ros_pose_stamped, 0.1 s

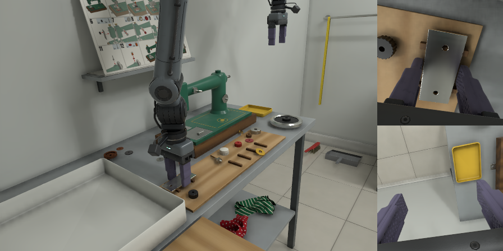R 159 -365 331, 0 0 -100, 0 100 0, 94. L 66 413 28, 0 0 -100, 100 0 0, 47. Base. Camera -430 854 449, 66 -66 -36, -73 -68 -7
right_pose: {position: {x: 0.1586, y: -0.3647, z: 0.3310}, orientation: {x: 0.001, y: -1.000, z: -0.001, w: 0.001}}
right_gripper: {position: 0.0940}
left_pose: {position: {x: 0.0655, y: 0.4126, z: 0.0283}, orientation: {x: 0.706, y: 0.709, z: 0.000, w: 0.001}}
left_gripper: {position: 0.0470}
base: {forward: 0.0000, left: 0.0000, turn_left: 0.000}

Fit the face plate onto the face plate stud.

left_pose: {position: {x: 0.0655, y: 0.4127, z: 0.0285}, orientation: {x: 0.706, y: 0.709, z: 0.000, w: 0.001}}
left_gripper: {position: 0.0055}
base: {forward: -0.0001, left: 0.0001, turn_left: 0.000}
